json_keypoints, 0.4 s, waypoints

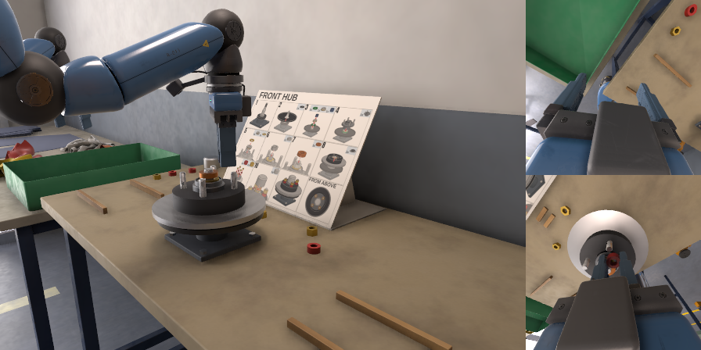R 549 -233 170, -1 1 -100, -48 -88 0, 24. L 460 396 186, 14 7 -99, 43 -90 0, 94. Base. Camera 118 -850 341, 62 74 -26, 76 -65 -2
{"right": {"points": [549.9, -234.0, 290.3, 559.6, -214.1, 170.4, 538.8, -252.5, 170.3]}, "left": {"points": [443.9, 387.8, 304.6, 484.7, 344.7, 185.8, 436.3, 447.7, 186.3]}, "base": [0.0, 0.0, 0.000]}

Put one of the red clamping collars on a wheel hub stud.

{"right": {"points": [563.0, -234.9, 282.8, 568.0, -225.7, 162.8, 558.0, -243.0, 162.8]}, "left": {"points": [445.0, 387.9, 304.1, 485.7, 344.8, 185.3, 437.2, 447.8, 185.8]}, "base": [0.2, 0.0, 0.000]}
